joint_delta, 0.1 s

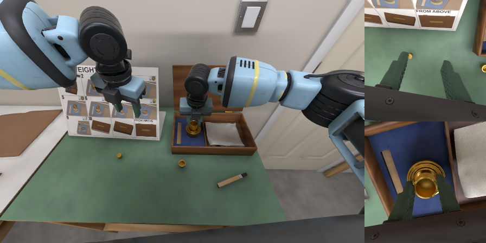R joints 118 22 -96 90 85 -83 74, 553 -85 85, 12 -2 -99, -11 -99 0, 33. L joints 132 30 -91 104 94 -97 53, 502 134 215, 17 12 -98, -33 -93 -17, 50. Torso joints 416. Base. Camera 188 -6 483, 68 -6 -73, -8 -100 0

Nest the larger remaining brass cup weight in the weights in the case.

R486500494499486512502467 L499501500501499501500500 B500500500
